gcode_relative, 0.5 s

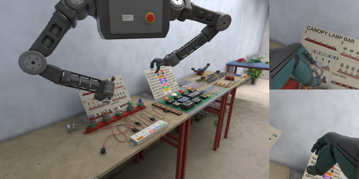R 318 -272 326, 57 10 -82, 80 15 58, 42, tips 15 18 124, 24 75 126, 6 75 125, -10 40 66. L 180 141 196, 59 -43 -68, -58 -82 1, 29, tips 14 -16 124, 14 -76 125, 6 -45 63, -11 -43 55. Base. Camera -821 251 588, 90 -28 -32, -31 -95 -2

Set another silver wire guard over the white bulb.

T1 G91 G1 X0.0 Y0.0 Z0.0 A0.0 B0.0 C0.0 S41.6
T2 G91 G1 X29.1 Y-72.2 Z-23.2 A-3.9 B-6.4 C24.1 S14.2
